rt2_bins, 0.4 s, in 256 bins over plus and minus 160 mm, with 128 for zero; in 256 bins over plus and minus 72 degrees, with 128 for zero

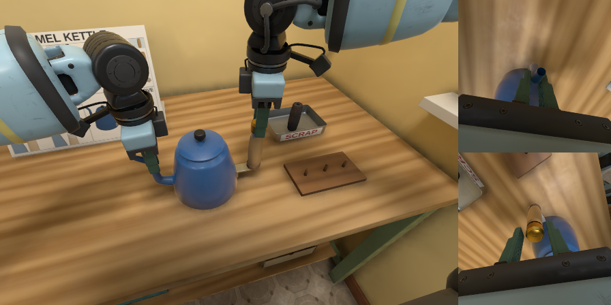R 544 -170 961, 0 0 -100, -96 28 0, 40. L 545 57 900, -1 0 -100, 100 6 -1, 14. Camera 218 -21 1231, 68 -18 -71, -25 -97 0

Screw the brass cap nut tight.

0 128 128 128 128 128 148 162 128 128 128 128 128 128 233
